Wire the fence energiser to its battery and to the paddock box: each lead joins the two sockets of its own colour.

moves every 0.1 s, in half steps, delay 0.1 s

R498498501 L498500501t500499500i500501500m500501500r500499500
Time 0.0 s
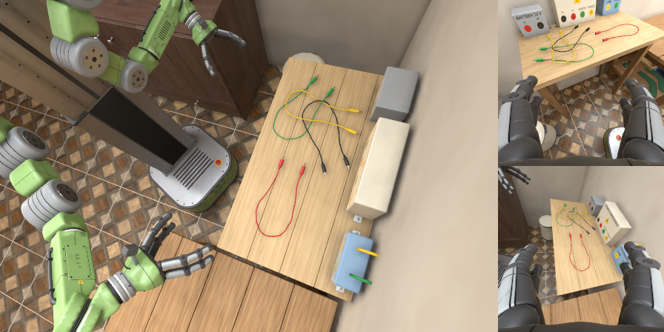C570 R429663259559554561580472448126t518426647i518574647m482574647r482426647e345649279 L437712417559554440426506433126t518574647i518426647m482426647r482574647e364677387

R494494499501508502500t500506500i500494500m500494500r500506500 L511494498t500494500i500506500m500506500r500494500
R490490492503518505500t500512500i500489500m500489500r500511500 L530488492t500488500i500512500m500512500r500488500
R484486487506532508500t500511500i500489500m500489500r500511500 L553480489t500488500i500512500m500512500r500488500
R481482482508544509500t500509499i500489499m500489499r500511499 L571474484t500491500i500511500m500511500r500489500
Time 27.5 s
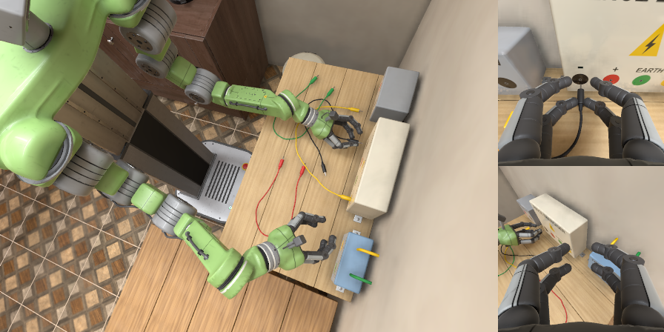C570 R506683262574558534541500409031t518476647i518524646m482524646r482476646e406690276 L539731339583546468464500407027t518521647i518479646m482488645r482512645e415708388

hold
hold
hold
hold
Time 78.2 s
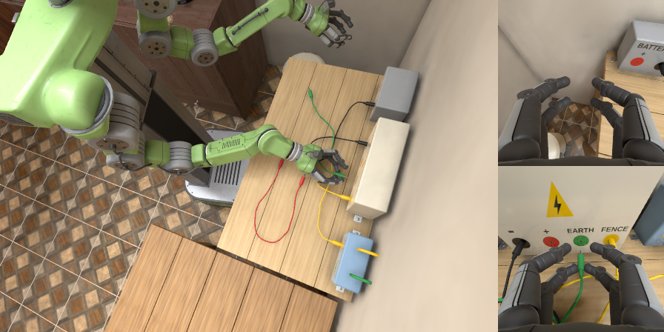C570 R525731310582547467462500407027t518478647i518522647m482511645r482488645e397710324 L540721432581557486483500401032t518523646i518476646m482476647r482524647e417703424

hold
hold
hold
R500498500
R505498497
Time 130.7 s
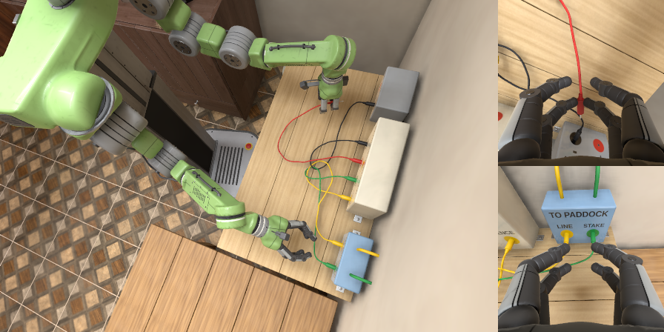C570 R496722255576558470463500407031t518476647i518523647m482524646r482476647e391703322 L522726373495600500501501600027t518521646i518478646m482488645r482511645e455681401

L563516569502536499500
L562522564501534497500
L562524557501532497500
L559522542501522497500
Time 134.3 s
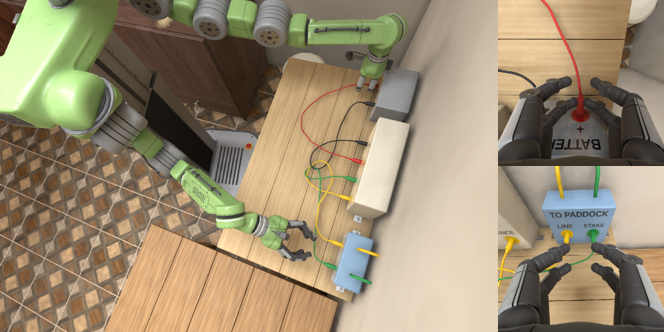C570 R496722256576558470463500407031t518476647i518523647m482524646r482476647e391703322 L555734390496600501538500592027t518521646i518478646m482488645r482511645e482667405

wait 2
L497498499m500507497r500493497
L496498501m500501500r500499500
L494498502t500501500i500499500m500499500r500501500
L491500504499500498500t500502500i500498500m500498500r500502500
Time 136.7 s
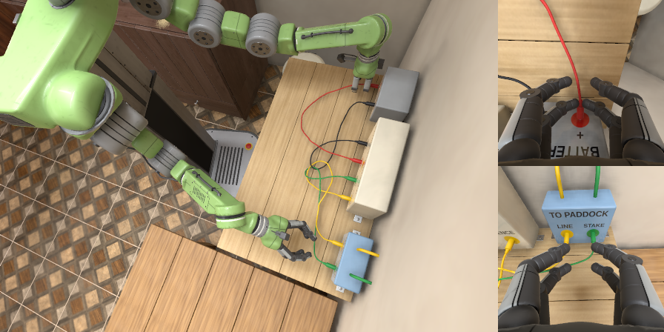C570 R496722256576558470463500407031t518476647i518523647m482524646r482476647e391703322 L553736391506600497536500593027t518521646i518479646m482490642r482510642e473680408

Lm500516491
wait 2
L500498500
L504498499
L508498497
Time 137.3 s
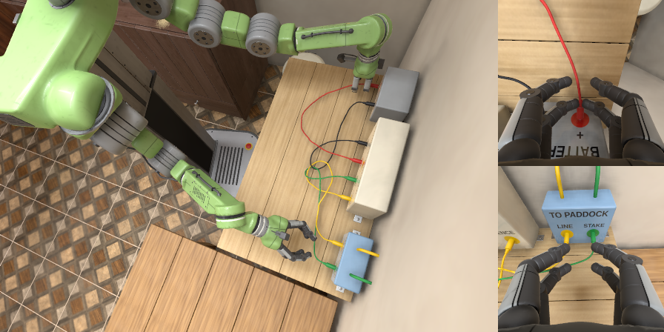C570 R496722256576558470463500407031t518476647i518523647m482524646r482476647e391703322 L553736391506600497536500593027t518521646i518479646m482491641r482509642e473680408

L511496495
L513496494
L514496493
L513496494
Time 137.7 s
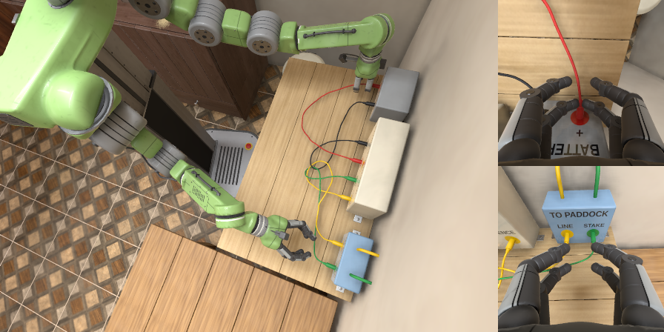C570 R496722256576558470463500407031t518476647i518523647m482524646r482476647e391703322 L554736390506600498536500593027t518521646i518479646m482491641r482509642e475678407

L516494494
L519494492
L522494490
L525494491
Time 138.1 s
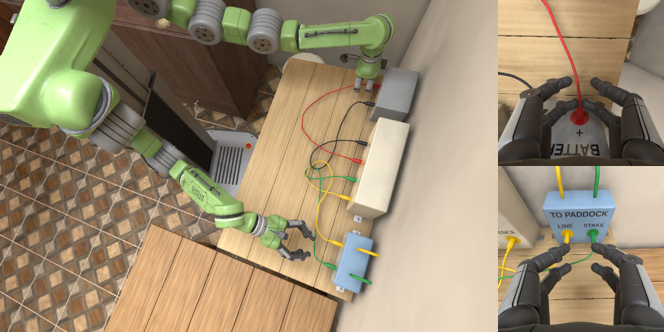C570 R496722256576558470463500407031t518476647i518523647m482524646r482476647e391703322 L555736390505600498536500593027t518521646i518479646m482490641r482508641e477676407

L528492488
L533492488
L506506498500500500500
hold
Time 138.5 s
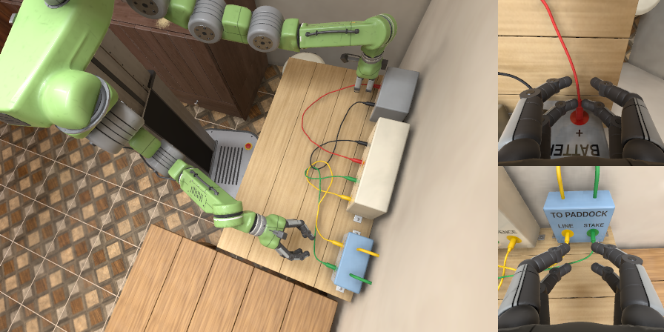C570 R495721256576557470463500407031t518476647i518523647m482524646r482476647e391703322 L555736391505600498537500593027t518521646i518479646m482489641r482508641e478674406

L508506497
hold
hold
hold
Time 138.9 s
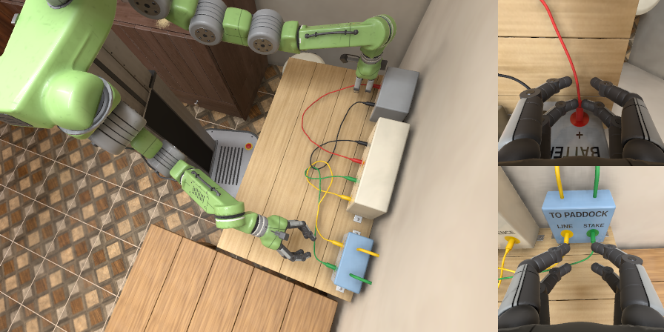C570 R496722256576558470463500407031t518476647i518523647m482524646r482476647e391703322 L554737391505600498537500593027t518521646i518479646m482490641r482508640e476676407

L505500497
L501500497
L497502499
L494500502
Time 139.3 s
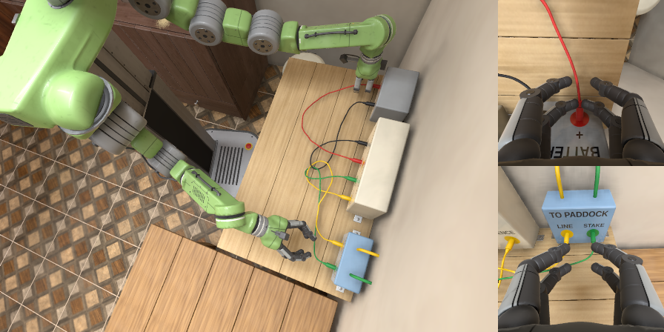C570 R496722256576558470463500407031t518476647i518523647m482524646r482476647e391703322 L554737391505600498537500593027t518521646i518479646m482490641r482508641e476677407

hold
hold
hold
hold
hold
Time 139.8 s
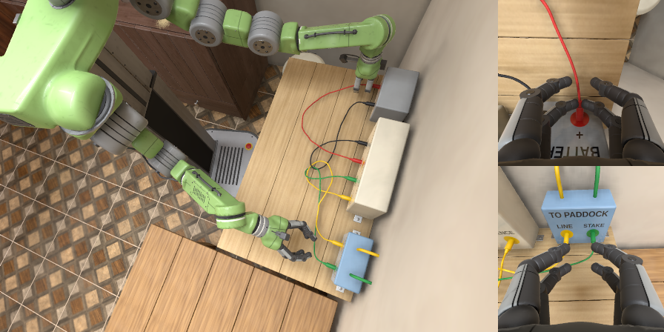C570 R496722255576558470463500407031t518476647i518523647m482524646r482476647e391703322 L554736391505600498537500593027t518521646i518479646m482490641r482508641e475678407

Lt500503500i500498500m500490505r500511505
Lt500507500i500494500m500477507r500526507
Li500494500m500474506r500529506
Lm500484503r500518503
L498498501m500498500r500502500
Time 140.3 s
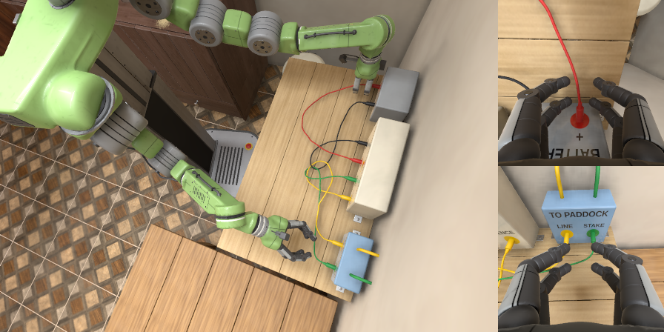C570 R496722255576558470463500407031t518476647i518523647m482524646r482476647e391703322 L554737391505600498537500593034t518526646i518476646m482478646r482522646e475678407

Lm500504499r500495499
L496496501
L486484504m500503499
L477470508
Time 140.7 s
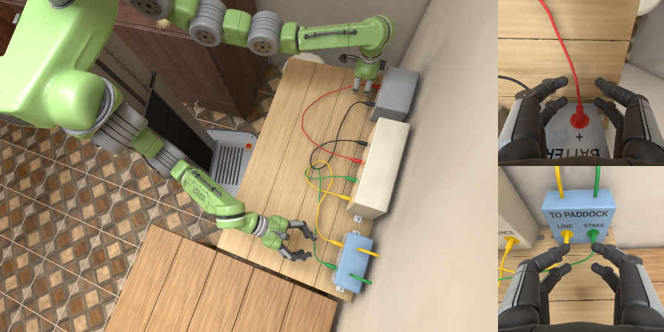C570 R496722256576558470463500407031t518476647i518523647m482524646r482476647e391703322 L554737391505600498537500593040t518528646i518473647m482471647r482529647e475678407

L462456516m500501500
L450448519
L439448524
L433450526
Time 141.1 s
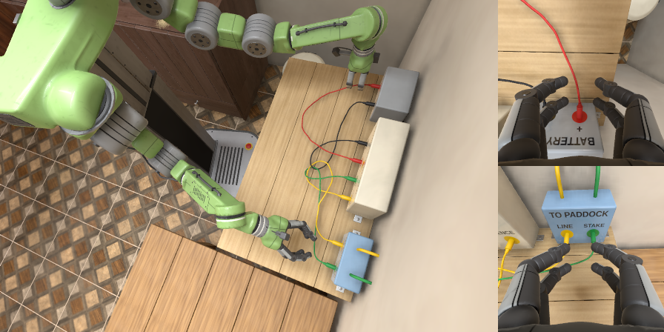C570 R496722256576558470463500407031t518476647i518523647m482524646r482476647e391703322 L548730393505600498537500593040t518528646i518473647m482472646r482528646e469681409

L430452528
L431456527
L436462523
L446468520
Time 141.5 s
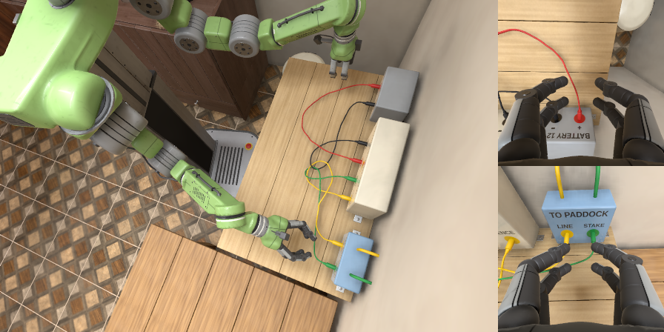C570 R496722256576558470463500407031t518476647i518523647m482524646r482476647e391703322 L533719399506600498537500593040t518528646i518472647m482472647r482528646e458683412

L460476515
L470484513
L483492507
hold
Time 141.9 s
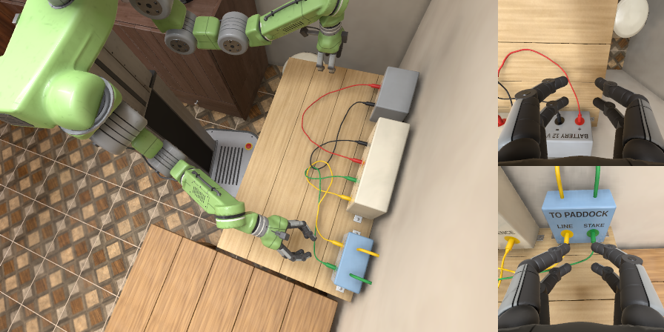C570 R496722256576558470463500407031t518476647i518523647m482524646r482476647e391703322 L524713402506600498537500593040t518528646i518472647m482472647r482528646e450681414

hold
hold
Le494468502
Le494468502
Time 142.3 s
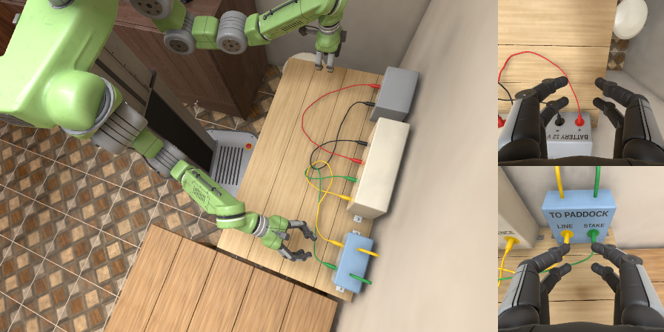C570 R496722256576558470463500407031t518476647i518523647m482524646r482476647e391703322 L524713403505600498537500593040t518528646i518472647m482472647r482528646e450680414

Le494470502
Le494470502
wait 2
R497478495t500498500i500503500m500502501r500498500
R495454489t500496500i500505500m500504501r500496500
R493428483m500503500
